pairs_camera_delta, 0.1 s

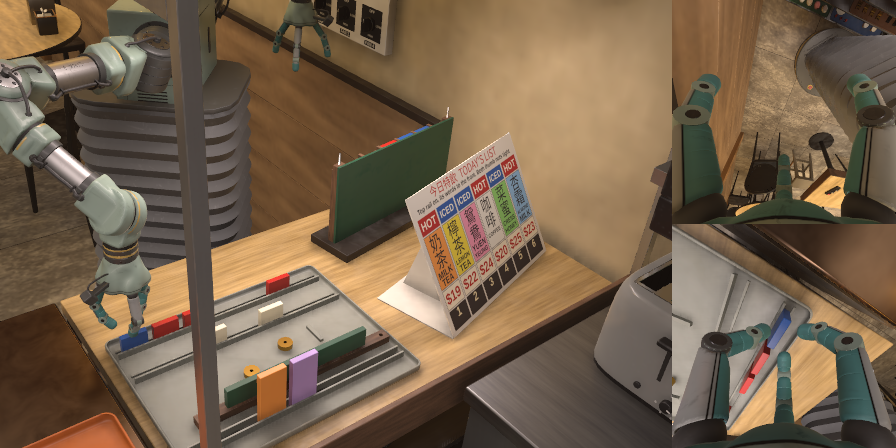R -387 182 1348, -8 85 52, -58 -46 67, 36, tips 0 -26 147, 22 13 146, -22 13 147. L -98 -455 1966, -5 84 54, -9 54 -84, 142, tips 0 82 147, 71 -41 147, -71 -41 147. Base. Camera 974, 5 -84 -54

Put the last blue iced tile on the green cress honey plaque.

R: position x=+1 y=-2 z=+1 grip=+1 thumb thumb_x=+0 thumb_y=+0 thumb_z=+0 index index_x=+0 index_y=+0 index_z=+0 middle middle_x=+0 middle_y=+0 middle_z=+0 | L: position x=+0 y=+0 z=+0 rotation rx=-0.1 ry=+0.0 rz=+0.0 | base forward=+0 left=+0 turn_left=+0.0
